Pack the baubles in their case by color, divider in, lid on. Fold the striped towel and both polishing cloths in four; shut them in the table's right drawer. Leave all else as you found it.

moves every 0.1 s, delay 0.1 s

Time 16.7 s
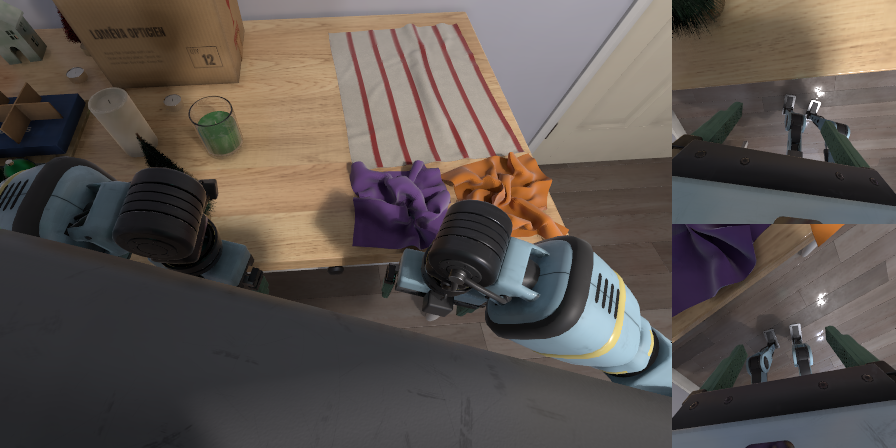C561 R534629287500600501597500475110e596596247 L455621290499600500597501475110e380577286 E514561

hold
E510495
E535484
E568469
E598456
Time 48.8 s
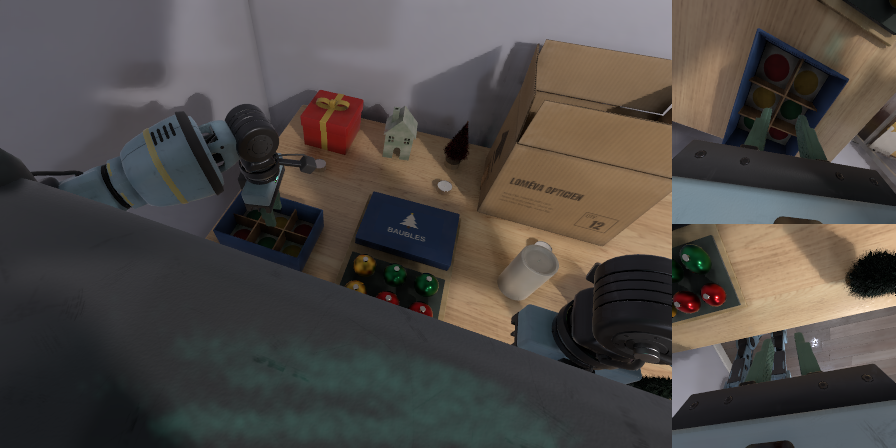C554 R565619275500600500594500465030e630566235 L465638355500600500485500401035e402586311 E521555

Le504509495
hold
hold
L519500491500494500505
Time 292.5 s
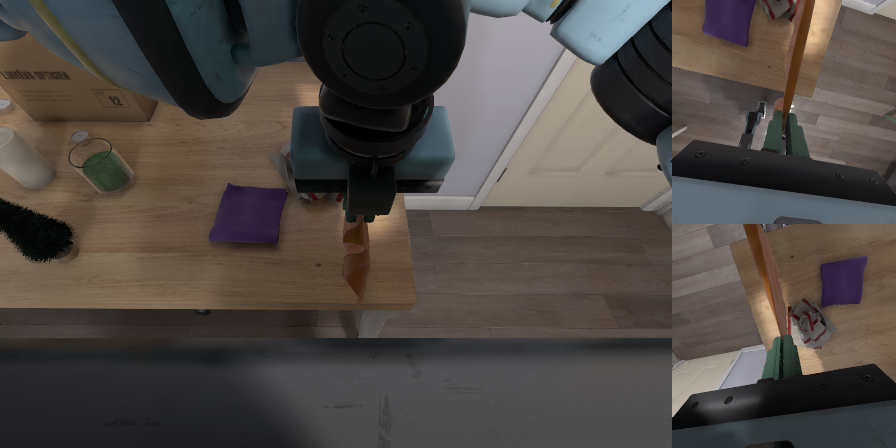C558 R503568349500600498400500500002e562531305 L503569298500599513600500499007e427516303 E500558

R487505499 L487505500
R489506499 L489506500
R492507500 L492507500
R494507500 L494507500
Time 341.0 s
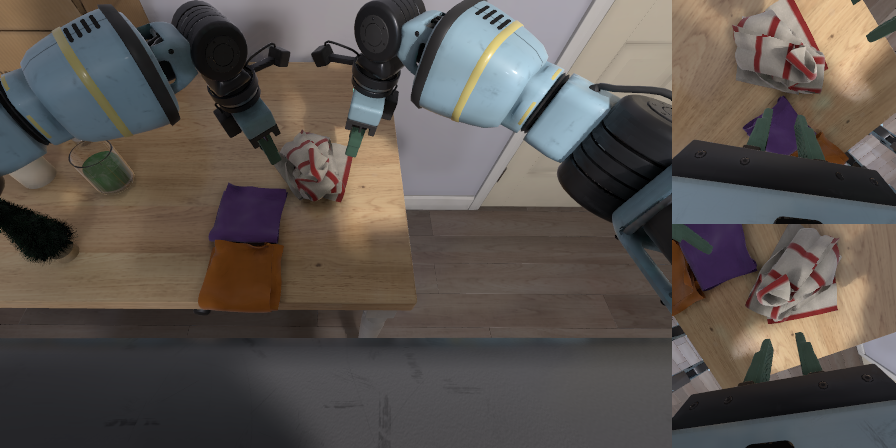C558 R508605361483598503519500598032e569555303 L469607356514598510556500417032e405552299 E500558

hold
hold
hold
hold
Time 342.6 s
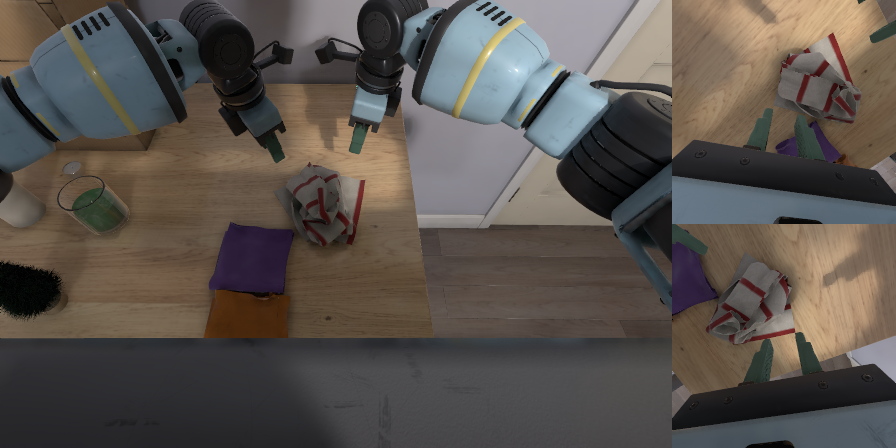C557 R508605362483598503519500598032e569555304 L469607356514598510557500418032e405552300 E500558

hold
hold
hold
hold
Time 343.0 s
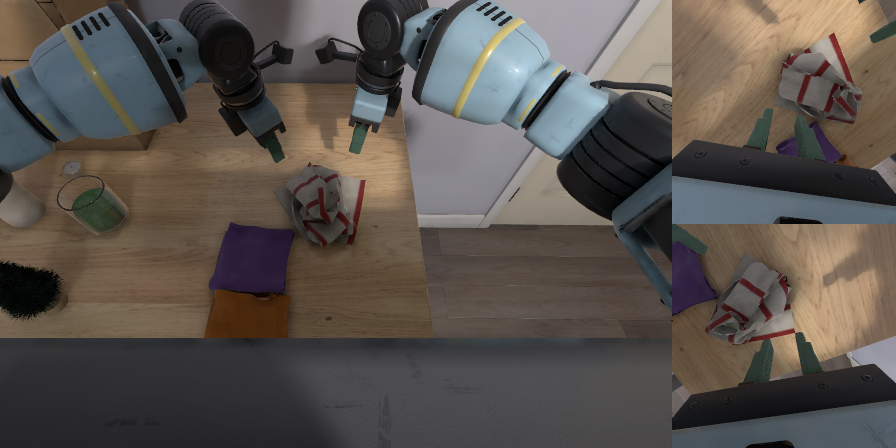C558 R508606362483598503519500598032e569555303 L469607356514598510557500418032e405552299 E500558

hold
R506514500 L494515496502501498500
R512528499 L489529492503501495500
R511535499 L490534493503501494500
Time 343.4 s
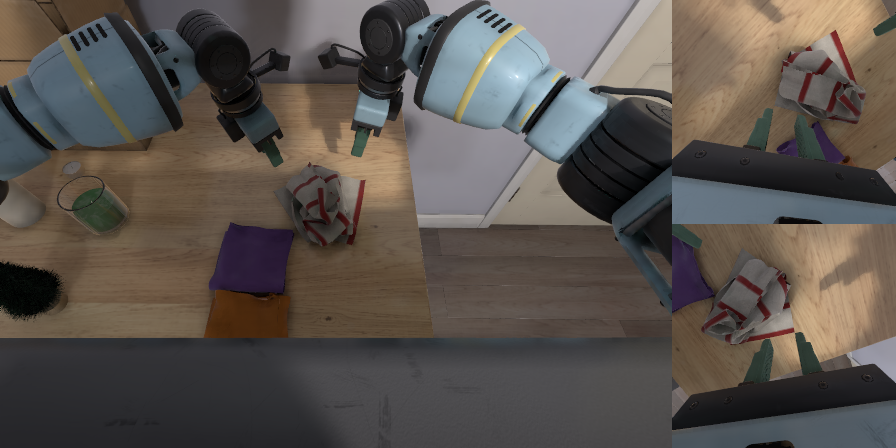C558 R511612362483598503519500598032e571558302 L467613354518598512556500417032e401556296 E500558

R506533500 L495532497504501494500
R501533501500501500500 L501533500
R497534501 L505534502
R495531501 L508531504
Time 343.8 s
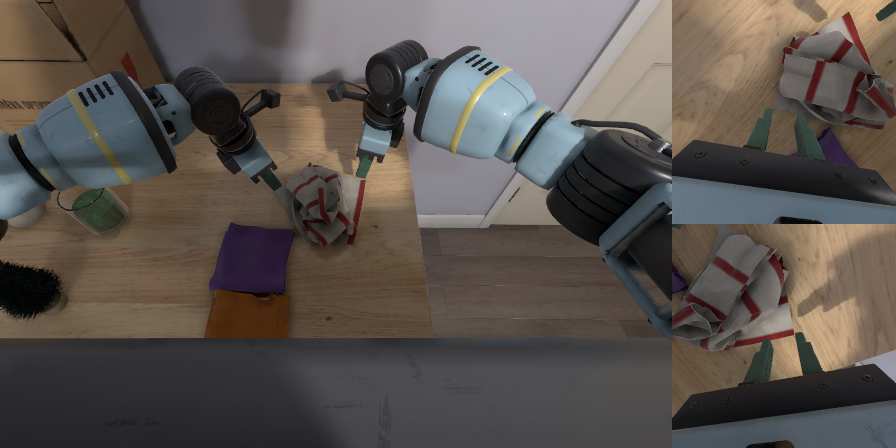C558 R512627362483598503520500598032e568565300 L467628354523596515556500417032e400564293 E500558

R495526501 L508526505e513509502
R496519501 L505519504
R497514500 L503513502
R498510500 L502509501
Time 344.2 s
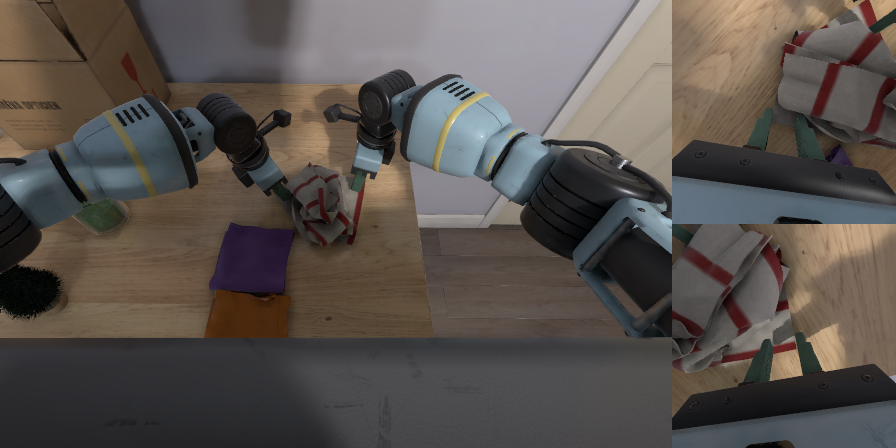C558 R510636362483598503520500598032e564569299 L469637356523596515556500417032e404568294 E500558

R499506500 L502505501
L501503501
hold
R500503500500500500500
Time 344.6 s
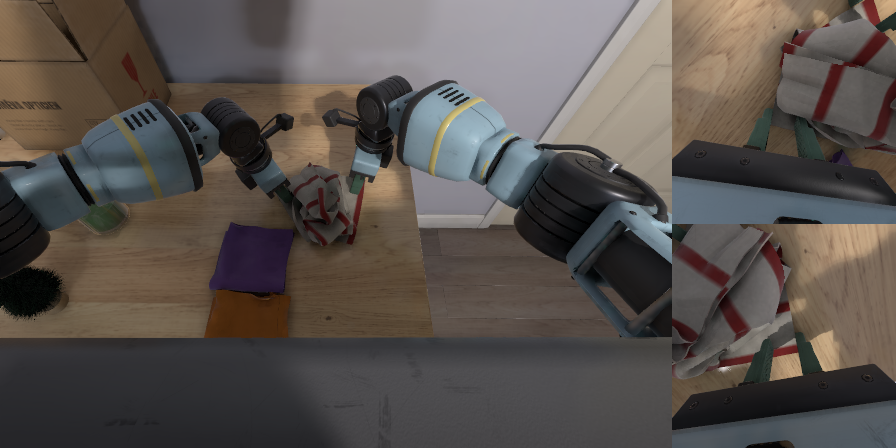C558 R510637363483598504520500598032e563569299 L469638356523596515555500417032e405569294 E500558

hold
R500503500500500500490 L500502500500500500490
hold
hold
hold
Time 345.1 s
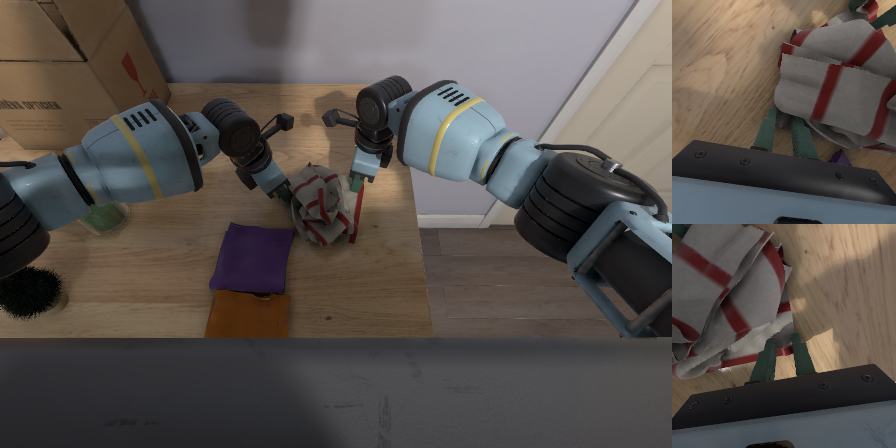C558 R510637363483598504520500598023e563569299 L470638356523596515555500417022e405569294 E500558

R500503500500500500490 L499502501500500500490
L499502501500500500490
hold
hold
R501503500500500500494 L499502500500500500494
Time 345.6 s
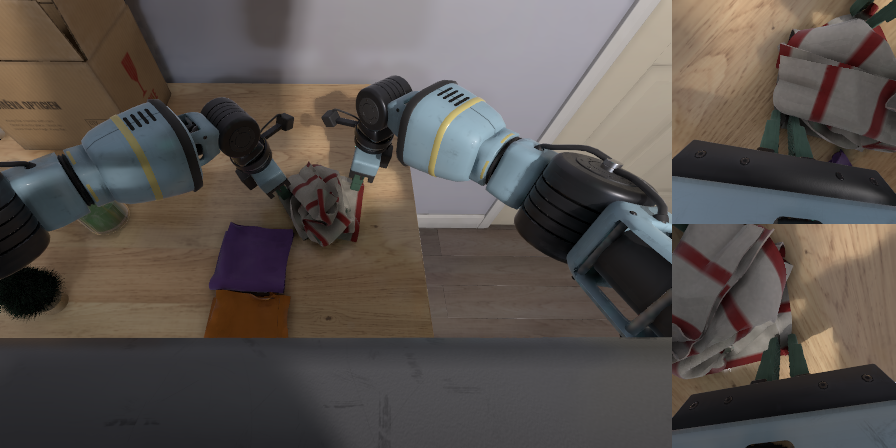C558 R509637363483598504520500598013e563569299 L470638356523596515555500417012e405569294 E500558

R501503500500500500494 L499502500500500500494
R501503500499500500495 L499502501500500501494
hold
hold
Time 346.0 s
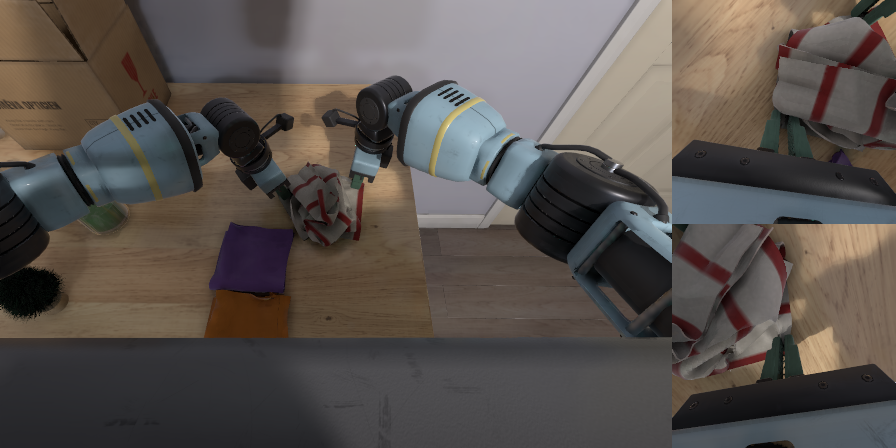C558 R510637363483598503520500598002e563569299 L470638356523596515555500416007e405569294 E500558

L499502500500499500495
hold
hold
hold
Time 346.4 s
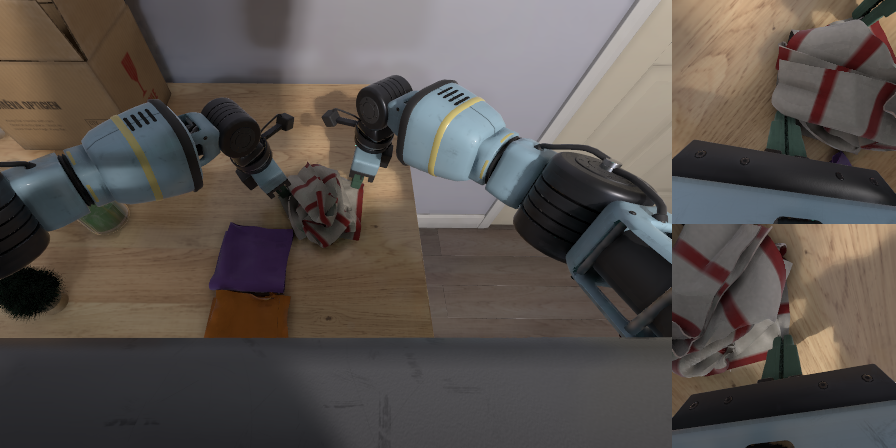C558 R510637363483598503520500598002e563569299 L470638356523596516556500417002e405569294 E500558

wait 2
R504492501501498500500 L499492503499504502500
R507481502502497501500 L500481505499507505500
R509473504503496502500e520487504 L502474507500508505500
R511473502502495501500 L502474506500508505500
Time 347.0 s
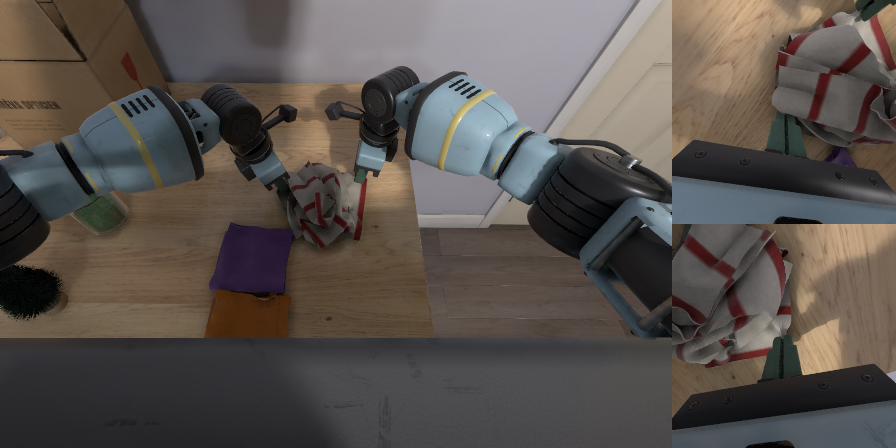C558 R512630363482598506516497599002e569566300 L470631358519597513548502412002e407565296 E500558

R513473502503496499500 L502473506501508505500
R515472503504498498500 L502472506503509504500
R518471503504498498500 L503471506504509503500
R520470503504498498500 L502470506504509503500e500481506
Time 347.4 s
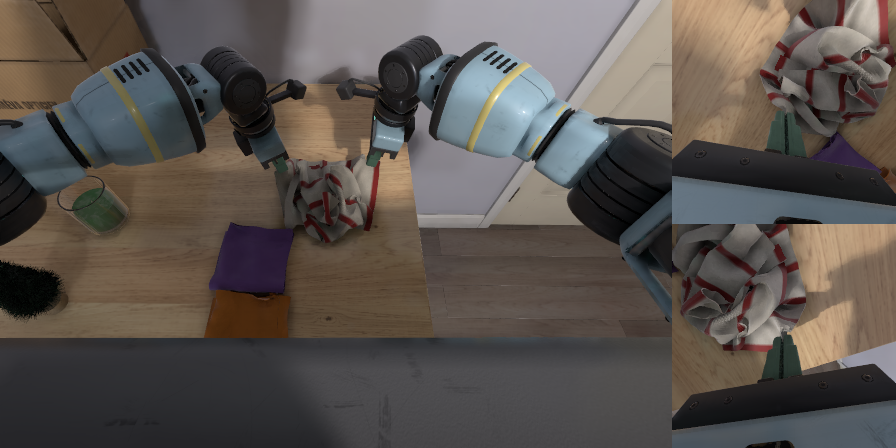C558 R519617364483598510511492599002e578561300 L471619361515598515536508407002e408558299 E500558

R522470503504498497500 L503470505504509503500
R522470503504498497500 L502469505504509504500
R521469503504498497500 L502469504503509503500
R520470502504498498500e519482497 L503470503503508503500
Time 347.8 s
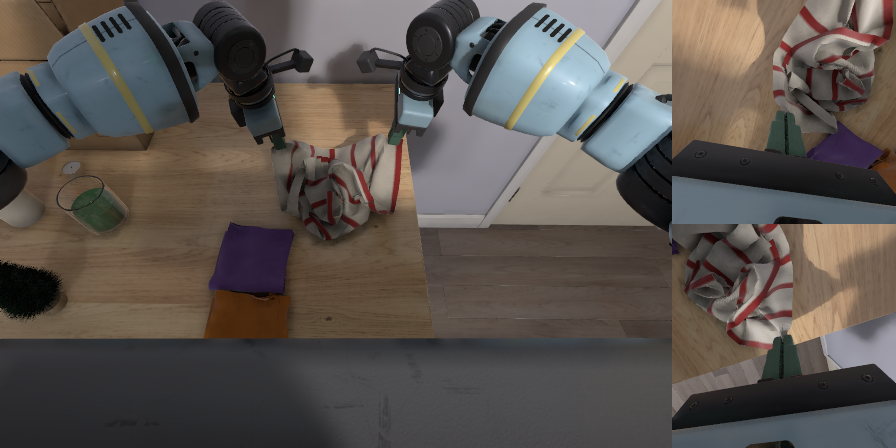C558 R528604365487598516508485599002e586555299 L472605362513598518523515404002e409550301 E500558

R518470501505498498500 L503471501505507503500
R517471500505499498500 L502470500505506503500
R516472498505499498500 L501471500505504503500
R515470498505499498500 L501470500505504503500
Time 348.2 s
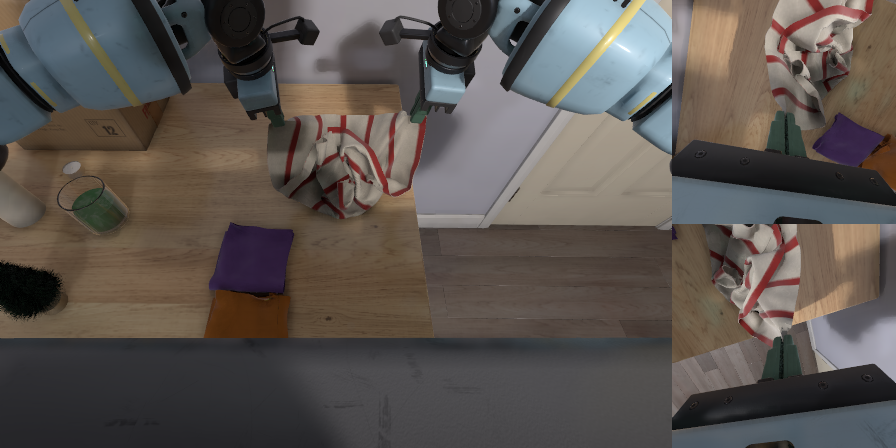C558 R536591365490597523505477597002e594548298 L473592363511596524513523404002e408544301 E500558

R515471497505499498500 L501471500505505503500
R514470496505499499500 L501470499506505503500e497482500
R514471495505499499500 L501471498506504503500e497482499
R514471495506499498500 L502471498505504502500e498484499
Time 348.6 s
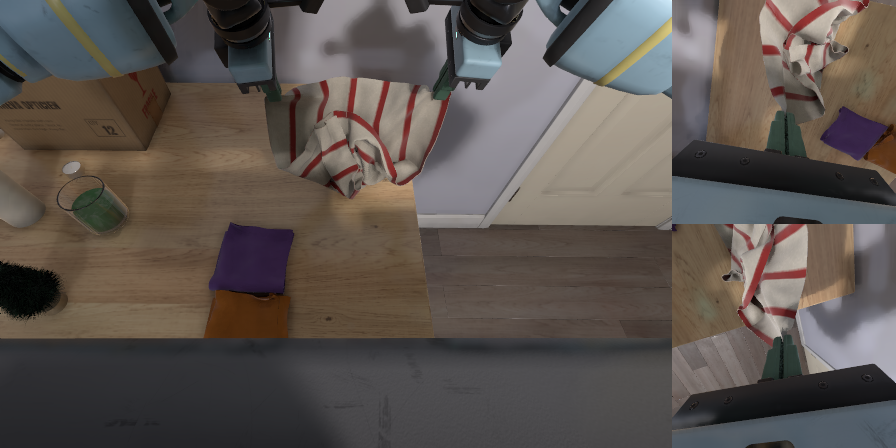C558 R542578363491595531503469595002e601543295 L473579362508595532506531405002e407537301 E500558

R513470495506499498500 L502470499505505502500
R512472495505499498500 L502472498505504503500
R511470496505499499500 L503470498505502502500
R511471496505500499500 L503471497505501501500
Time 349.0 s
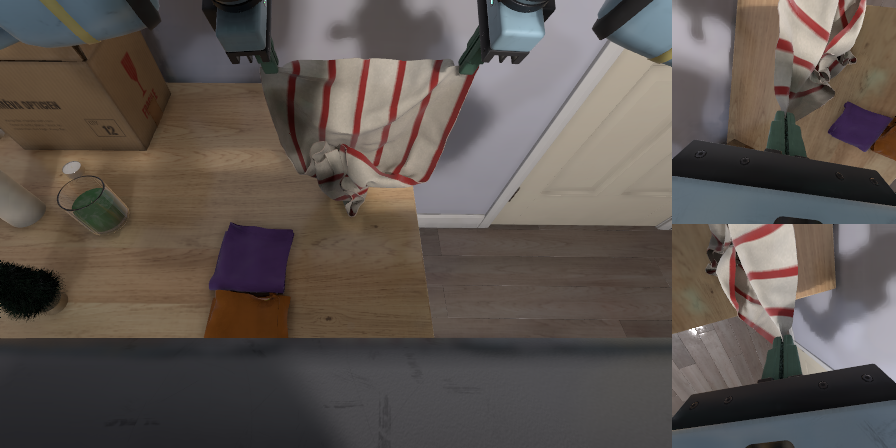C558 R547565361493592539501461592002e606538292 L474566362507592538500538408002e407530301 E500558

R511471495505500499500 L503471496505500501500
R510470495505500500500e511485492 L503471495505500501500
R510470495505500500500 L504470495506500500500
R510471494505500500500 L504471494505500500500
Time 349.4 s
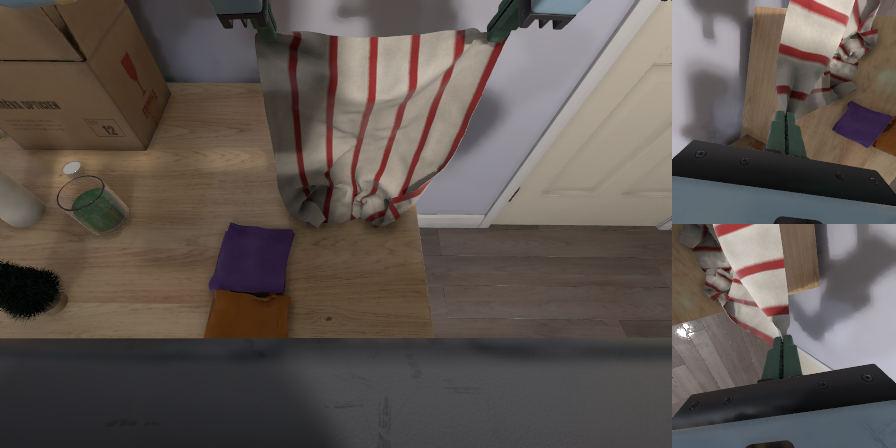C558 R552552359494589546501454589002e611532289 L476553360507589546499546411002e407524300 E500558

R509471494505500499500 L504470494505500500500e501483497
R509470494505501499500 L505470493505500500500e503480497
R509470494505501500500 L504471492505500501500
R508474494504500500500 L504474493505500501500
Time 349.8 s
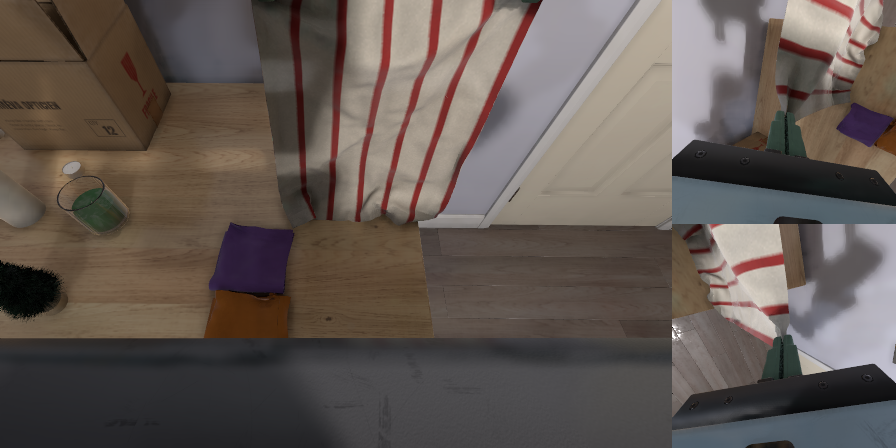C558 R556539356495585552501448585002e613527286 L478540357506585552499552415002e408517299 E500558

R504482497503500500500 L503482496
hold
R500500501
hold
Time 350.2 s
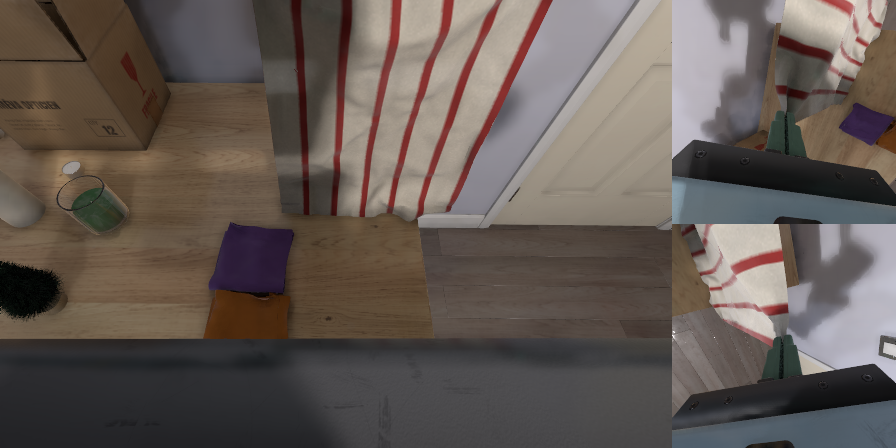C558 R557534355495584554501446584002e614525285 L478536355506584554499554416002e408514298 E500558

hold
hold
hold
L500500500
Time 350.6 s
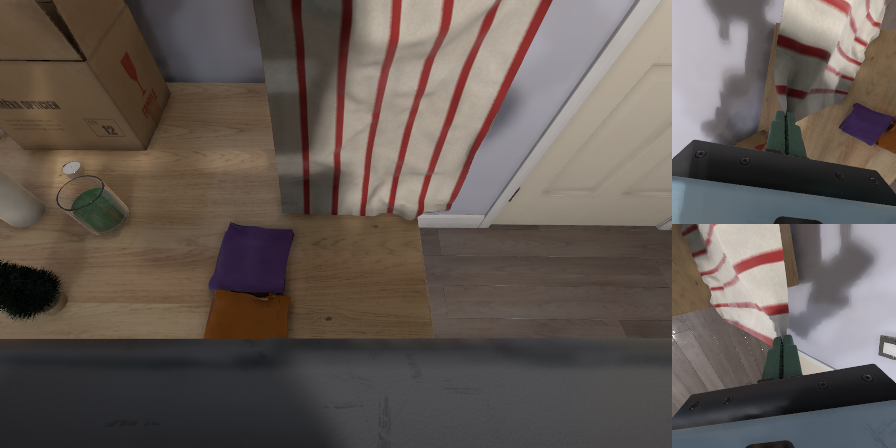C558 R557534355495584554501446584002e614525285 L478536356506584554499554416002e408515298 E500558

hold
hold
hold
hold
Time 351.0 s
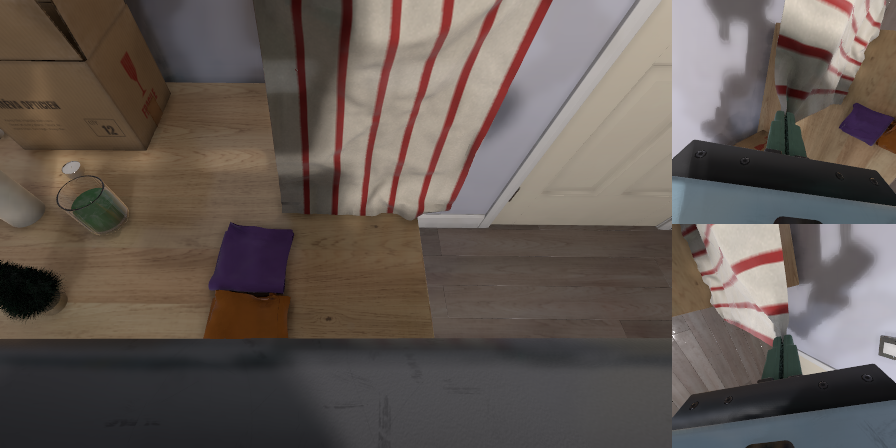C558 R557534355495584554501446584002e614525285 L478536355506584554499554416002e408515298 E500558

hold
hold
R512491499501500500500 L511491499501500500500
R525483498502500500500 L523483497502500500500
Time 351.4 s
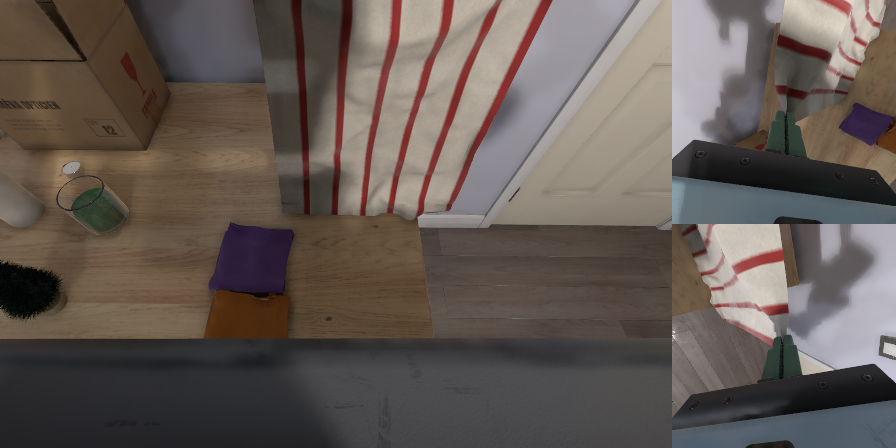C558 R559533355495584555501445584002e615525284 L480534355506584555499555416002e410514299 E500558

R532480497503500500500 L529480496503500500500
R532484497503500500500 L528483497503500500500
R530486498 L527487499503499500500
R529490500502500499500 L527490499503500500500
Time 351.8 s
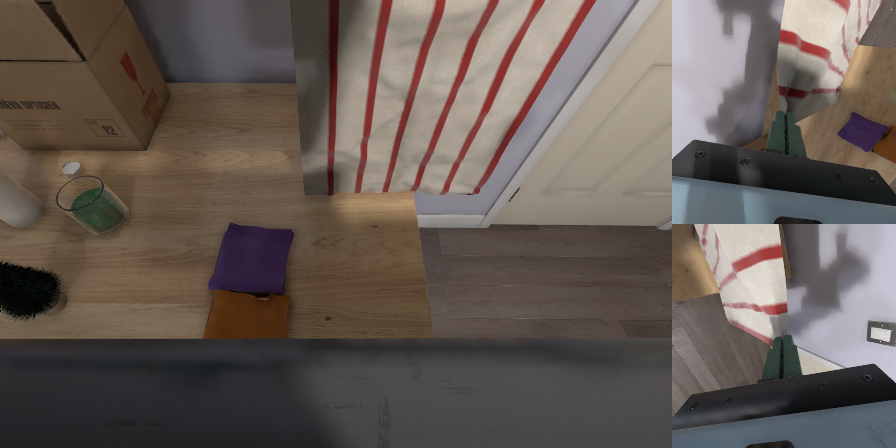C558 R572526353495582558501442582002e621524278 L492527354506581558500558418002e421509300 E500558

R530494500e513498485 L528494499
R531496500502500500500 L529496500501500500500
R531497500 L530497500
R531499500 L530498499501500500500e528493498
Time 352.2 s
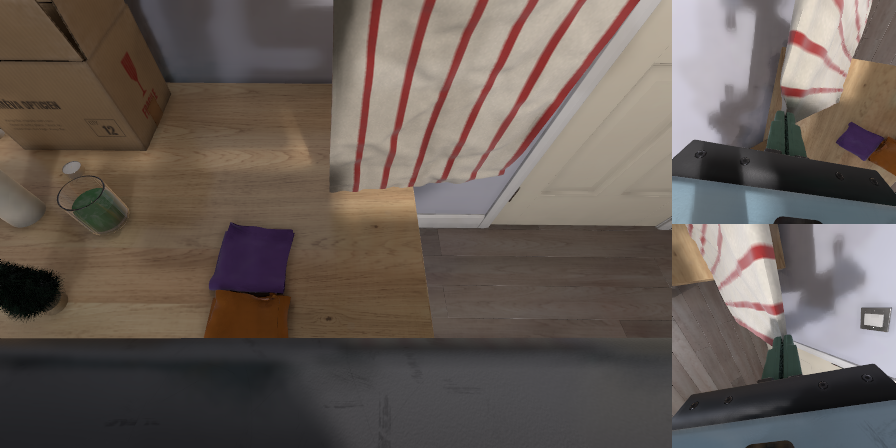C558 R586524353495580560500440580002e627525272 L505525354506581559499559419002e433507300 E500558

R531499500 L530499500502500500500
R529499500501500500500 L528499500
R518499500 L518499499
R506500500
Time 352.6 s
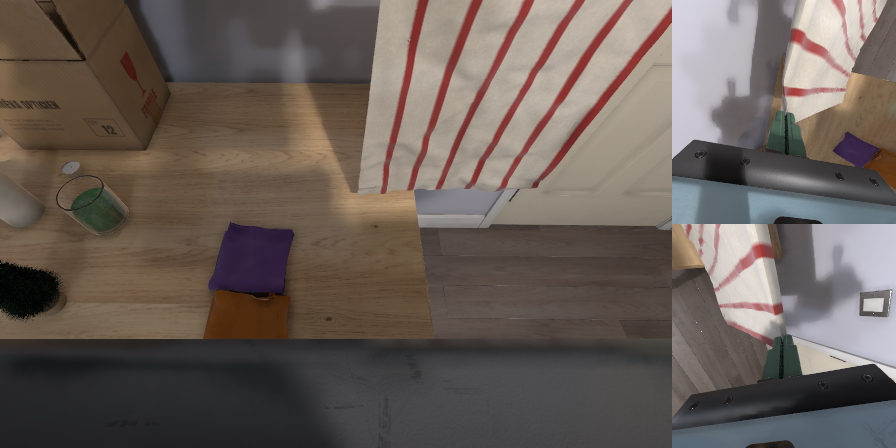C558 R597523353495580560500440580002e630526267 L516524354505580560499560420002e444505299 E500558

hold
L498500501
hold
hold
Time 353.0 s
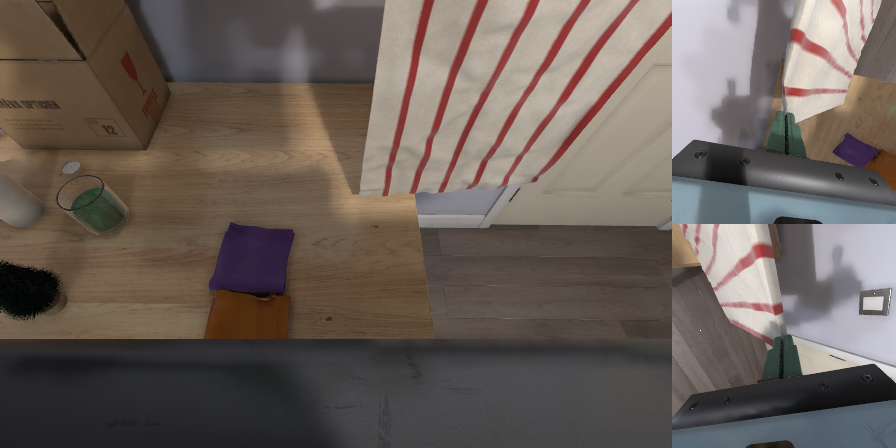C558 R597523353495580560500440580002e630526267 L516524354506580560499560420002e444505299 E500558

hold
R500499499 L500500500
hold
hold
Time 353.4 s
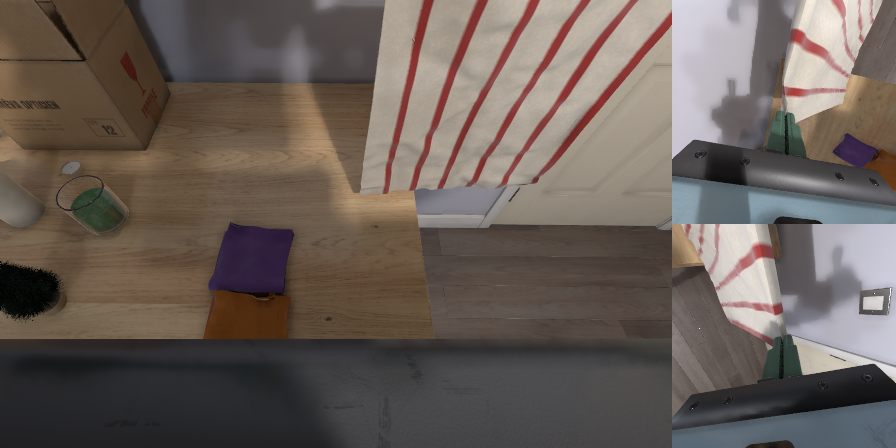C558 R597523353495580560500440580002e630526267 L516524354506580560499560420002e444505299 E500558

hold
hold
hold
hold
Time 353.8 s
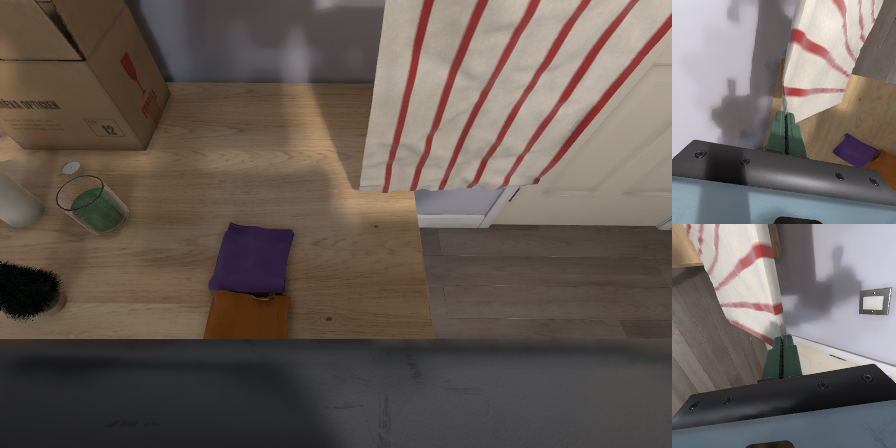C558 R597523353495580560500440580002e630526267 L516524354506580560499560420002e444505299 E500558

hold
hold
B497496500
B493490500
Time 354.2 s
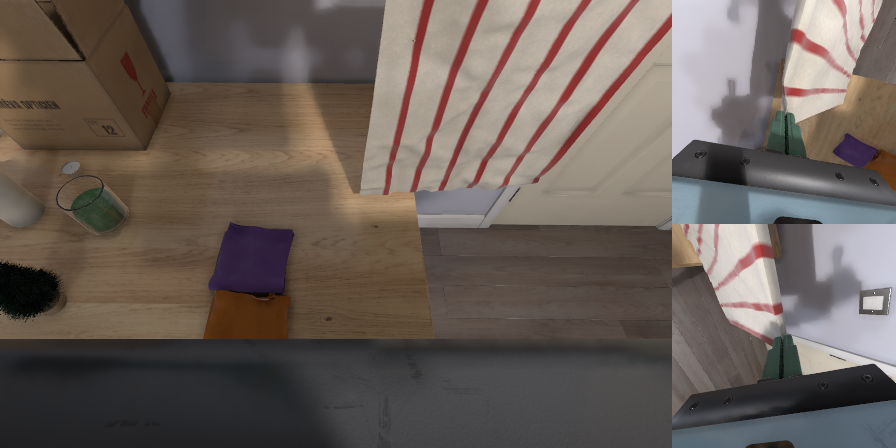C558 R597523353495580560500440580002e631526267 L516524354506580560499560420002e444505299 E500558

R502500499 B490483500
B486477499
B483473499
B480470499
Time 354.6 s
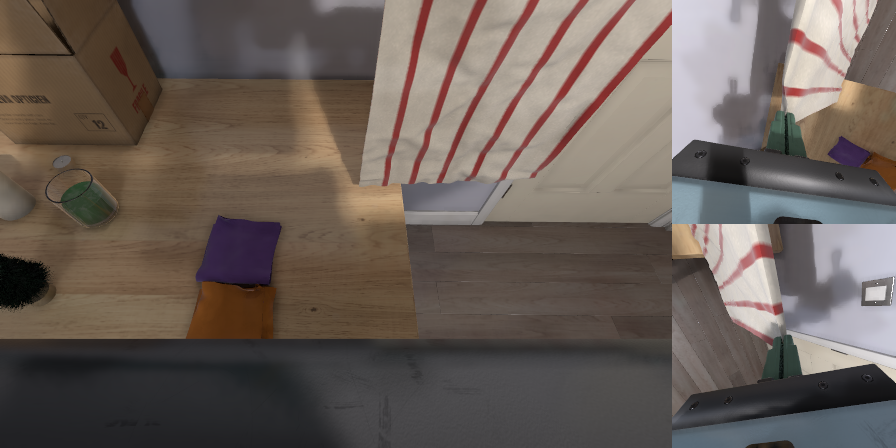C558 R597523353495580560500440580002e630526267 L516524354506580560499560420002e444505299 E500558

B479467499
B478465499
B479466500
L501500500 B480468500
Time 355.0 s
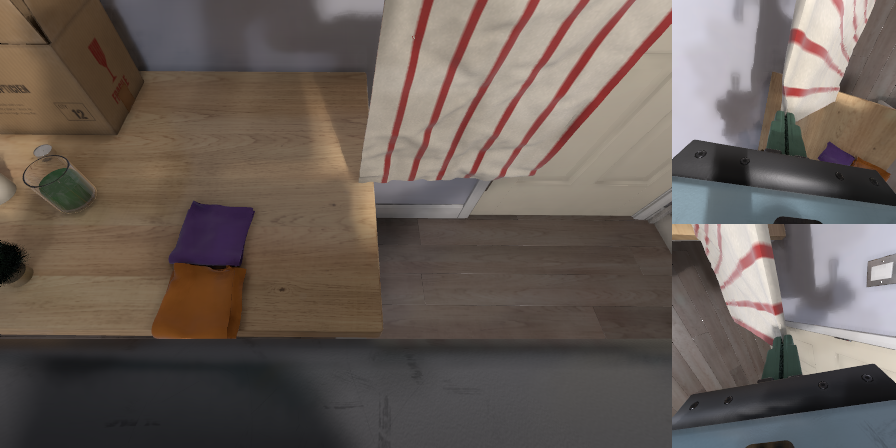C558 R597523353495580560501440580002e630526267 L516524354506580560499560420002e444505299 E500558

B481470499
B484475499
B487480499
B491486500
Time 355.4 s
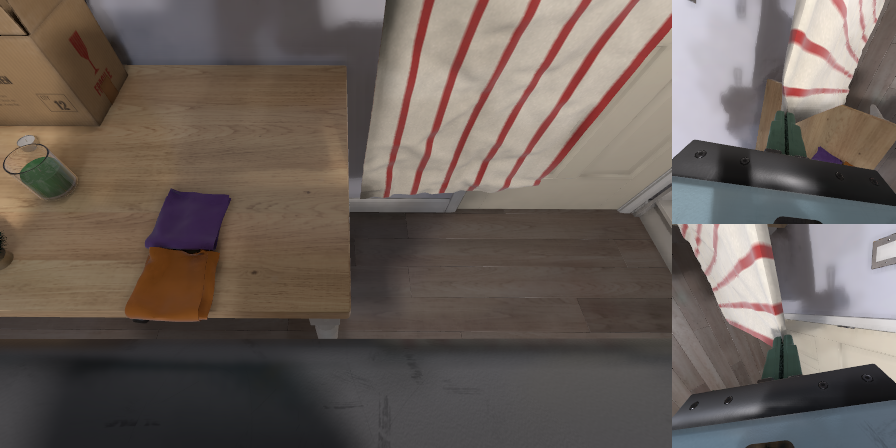C557 R597523353495580560501440580002e630526268 L516524354505580560499560420002e443505299 E500558

B495492500
hold
hold
hold
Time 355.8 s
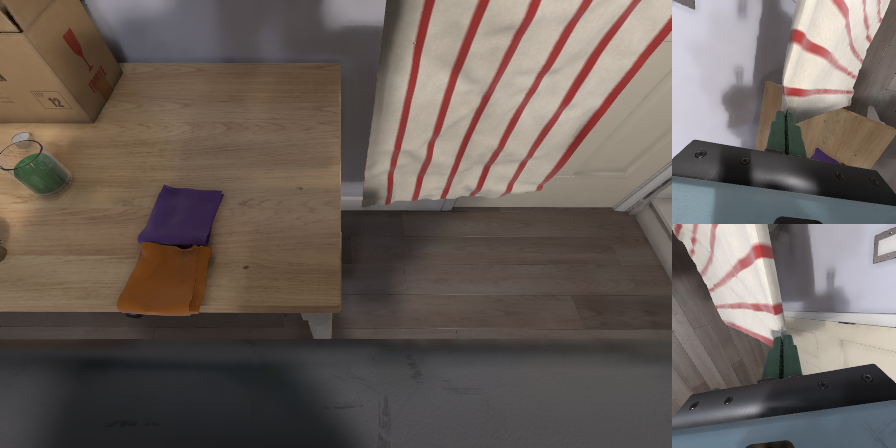C558 R597523353495580560500440580002e630526267 L516524354506580560499560420002e444505299 E500558

hold
hold
hold
hold
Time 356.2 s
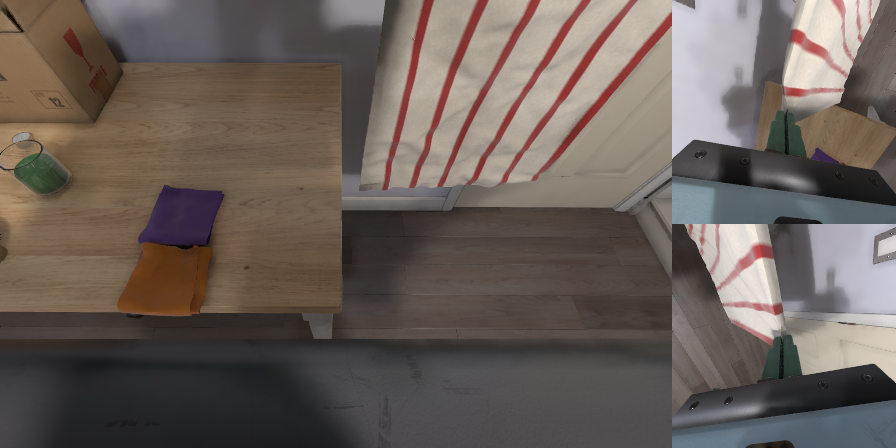C558 R597523353495580560500440580002e630526267 L516524354506580560499560420002e444505299 E500558

hold
hold
hold
hold
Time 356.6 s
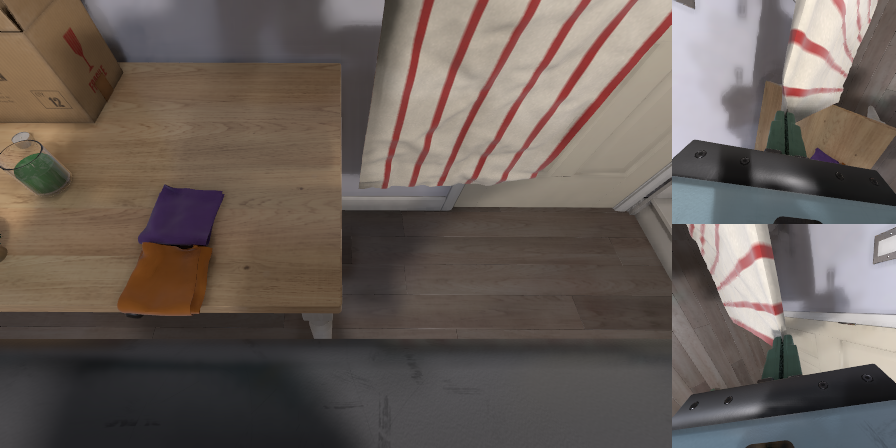C558 R597523353495580560500440580002e630526267 L516524354506580560499560420002e444505299 E500558

hold
hold
hold
hold
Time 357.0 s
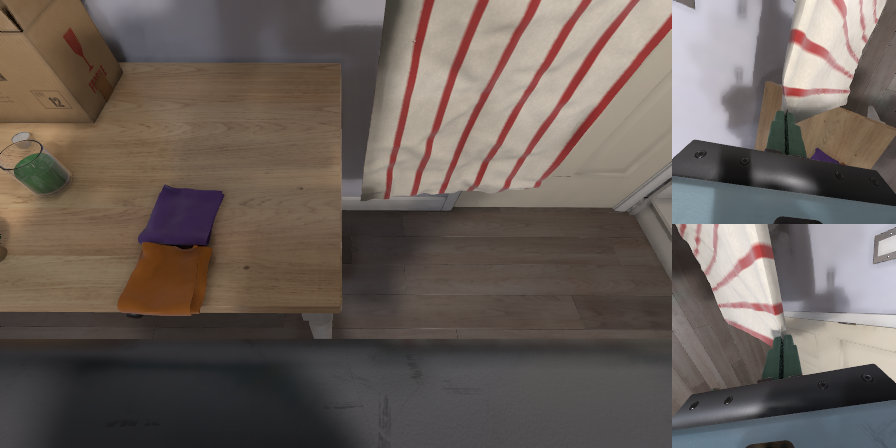C558 R597523353495580560500440580002e630526267 L516524354506580560499560420002e444505299 E500558

hold
hold
hold
hold
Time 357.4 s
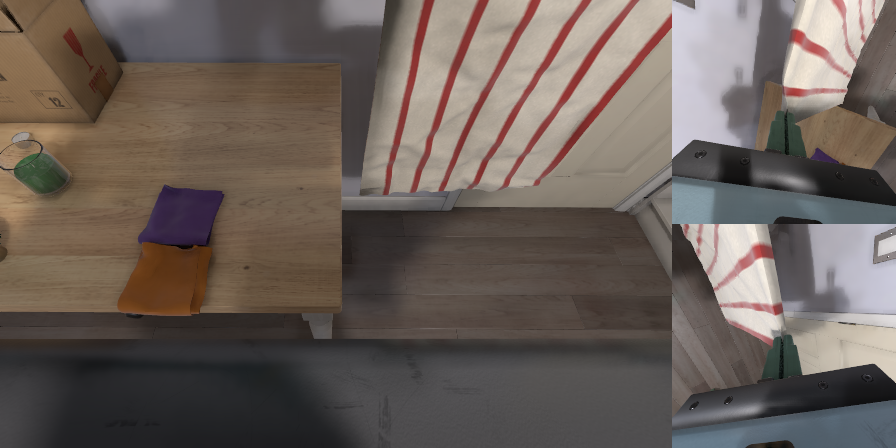C558 R597523353495580560500440580002e630526267 L516524354506580560499560420002e444505299 E500558

hold
hold
hold
hold
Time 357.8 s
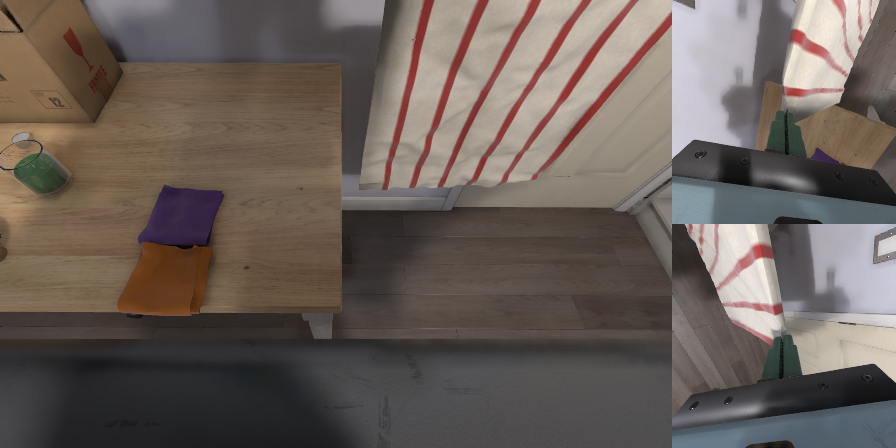C558 R597523353495580560500440580002e630526267 L516524354506580560499560420002e444505299 E500558

hold
hold
hold
hold
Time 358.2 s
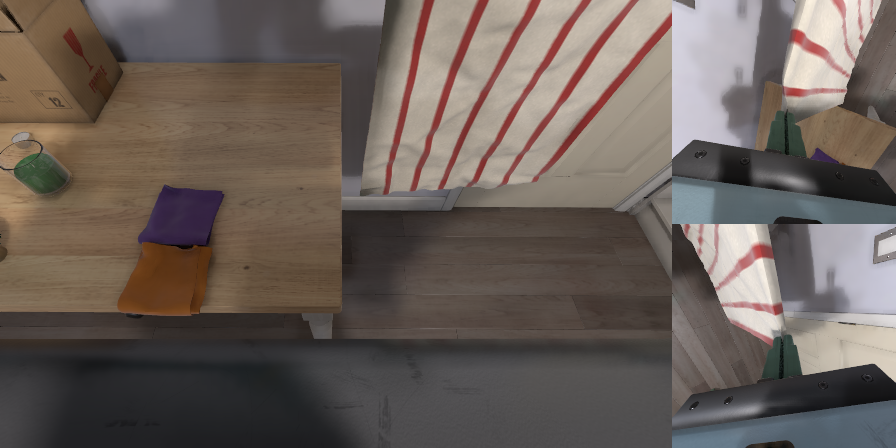C558 R597523353495580560500440580002e630526267 L516524354506580560499560420002e444505299 E500558

hold
hold
hold
hold
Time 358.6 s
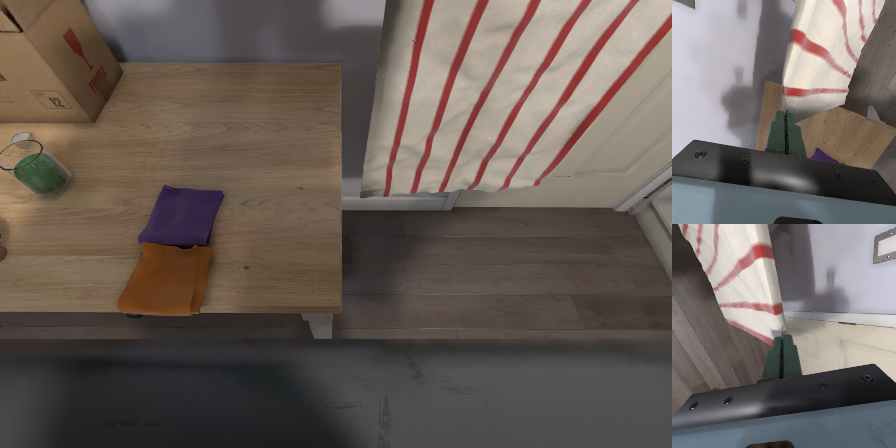C558 R597523353495580560500440580002e630526267 L516524354506580560499560420002e444505299 E500558

hold
hold
hold
hold
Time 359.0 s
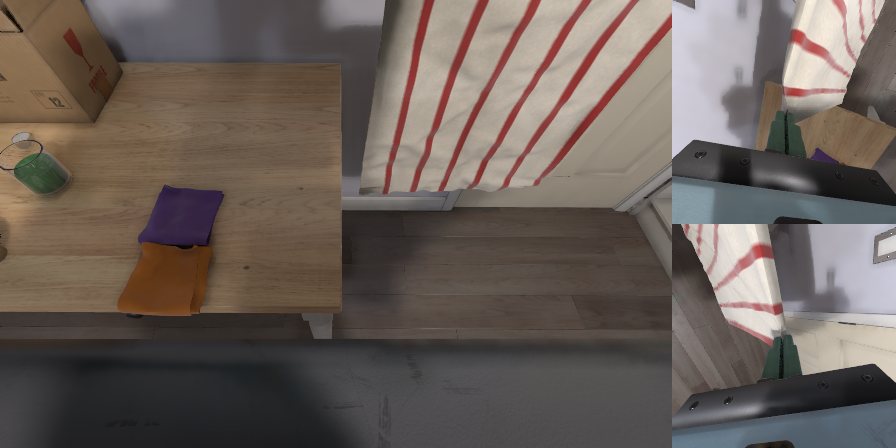C558 R597523353495580560500440580002e630526267 L516524354506580560499560420002e444505299 E500558

hold
hold
hold
hold
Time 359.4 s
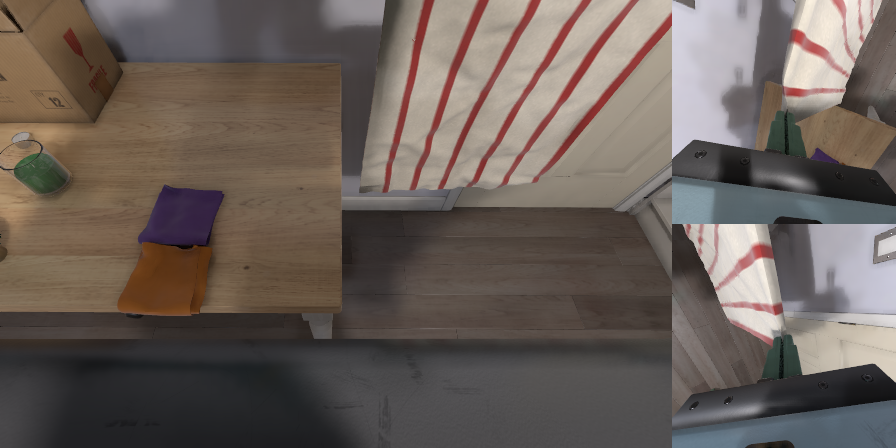C558 R597523353495580560500440580002e630526267 L516524354506580560499560420002e444505299 E500558

hold
hold
hold
hold
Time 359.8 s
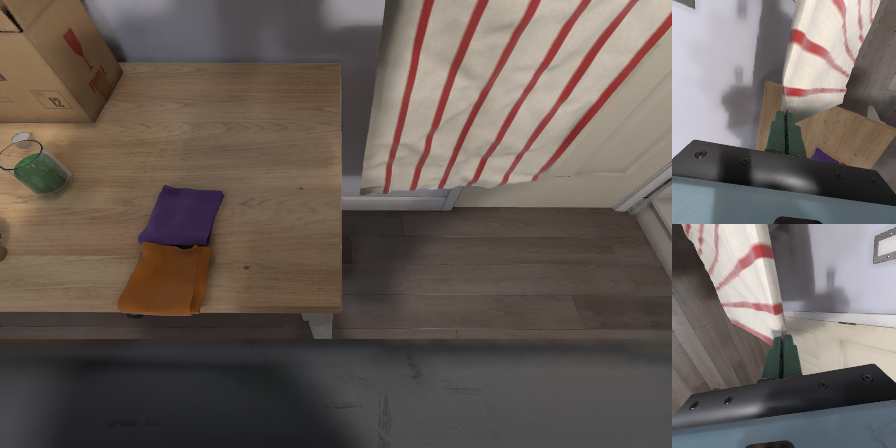C558 R597523353495580560500440580002e630526267 L516524354506580560499560420002e444505299 E500558

hold
R498508508498495497500 L500507489497495497500
R496515515497490493500 L500515477494489494500
R493518518496488492500 L499518474493487493500
R492517517496488492500 L499517474493487492500
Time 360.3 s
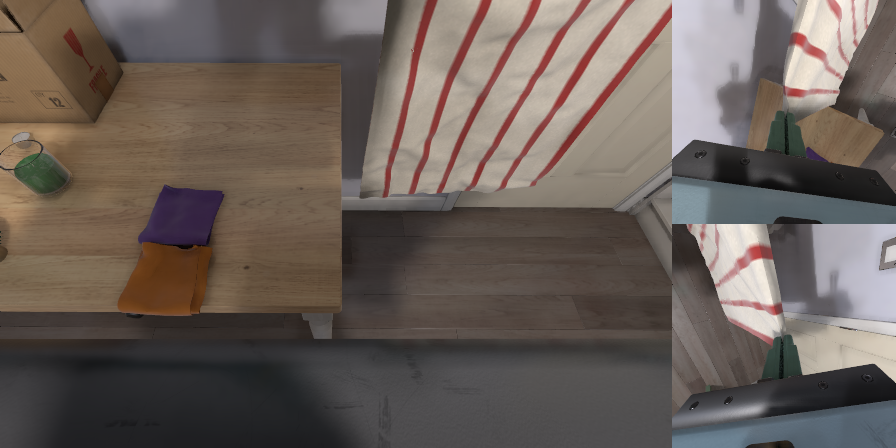C558 R596527357495582557489443581002e627527271 L516528347504582556511556418002e443507300 E500558

R491516515497488492500 L500516474493488492500
R490515513497487492500 L500515475493488493500
R490514512496488492500 L500514476493487493500e497506502
R489513511496488492500 L501513476493487493500e496500501
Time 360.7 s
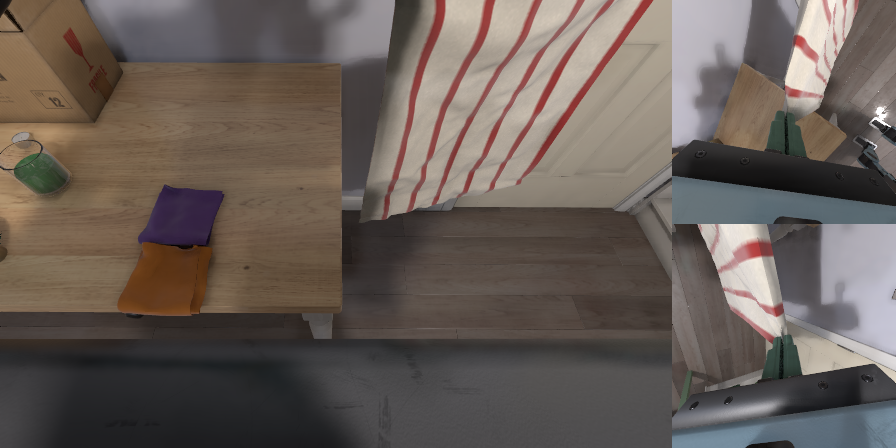C558 R592534364494586551467450580002e622527278 L516535336504587549532545417002e441511301 E500558

R487512509497488493500e493498506 L500513477493488494500e495495499
R485512508498489494500e490501510 L499512477493489494500e494497498
R483512507498489494500 L499512476493489495500e494497499
R480509508498489494500 L499509477493488495500e496494498
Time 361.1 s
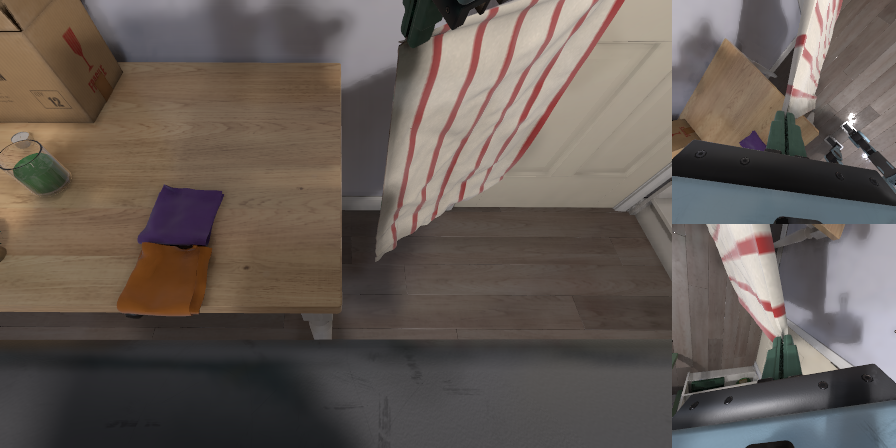C558 R586539368495589546449458575002e618527282 L516540326505591541551533420002e439508301 E500558

R478511507498489494500 L499512477493488495500e496497499
R476510507498489494500 L499511478493489495500e497502501
R474509506498489494500 L499509478493489495500
R473509505498489494500 L498509478493488494500
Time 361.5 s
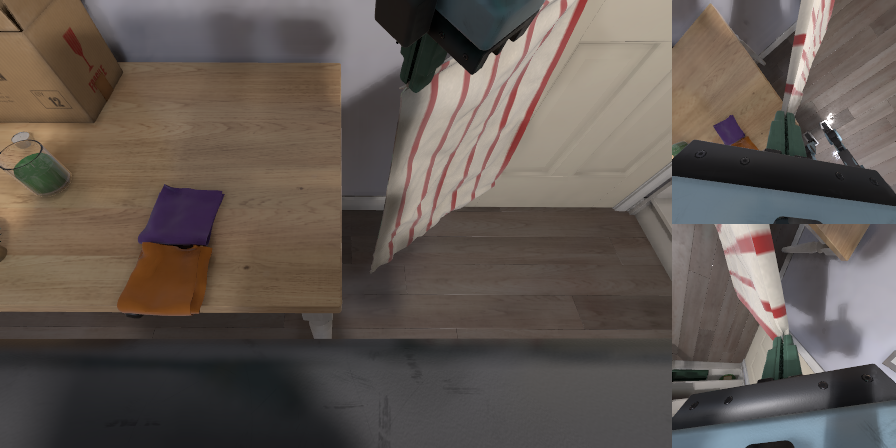C558 R576544371496591542433466566002e611527288 L516546316505594532567521428002e438510301 E500558

R473511504498489494500 L498509480493488495500
R473508504498488495500 L499508481493489495500
R472507503498488495500 L500508482493489495500
R472506501498489494500 L500507484494489495500
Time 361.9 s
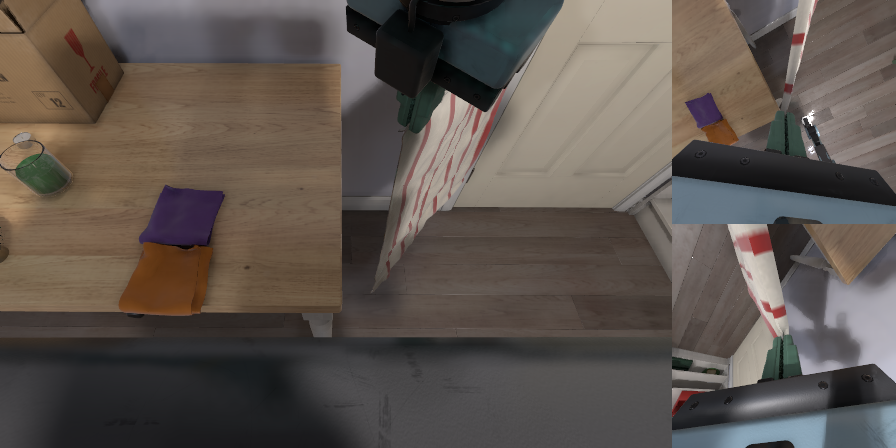C558 R564548373496592538420474554002e603527293 L515550308508597524579508440002e436513303 E500558

R472506500498489495500 L500506486495488496500
R471506500499488498500 L500506486495488498500
R471506500499487499500 L500506487496488498500
R470505500499487499500 L501506488496488498500
